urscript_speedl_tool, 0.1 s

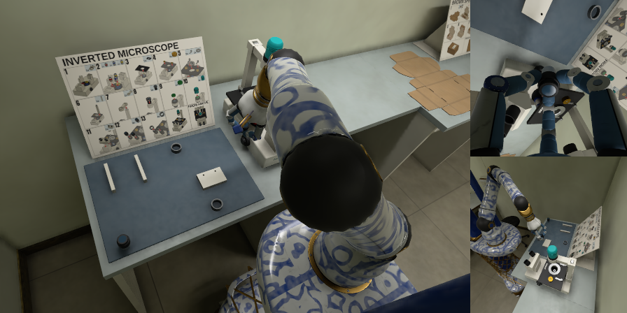R 98 548 539, -16 95 28, -43 -32 84, 23, tips 0 -19 145, 17 10 145, -17 10 145. Base. Camera 754, 11 78 62, 99 -14 0

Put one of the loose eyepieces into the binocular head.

speedl(in_tool([-0.260, -0.068, -0.109, -0.42, 0.01, -0.01]), a=5)
rq_move(239)
set_thumb([0.000, 0.000, 0.000])
set_index([0.000, 0.000, 0.000])
set_middle([0.000, 0.000, 0.000])
set_base([0.000, 0.000, 0.00])
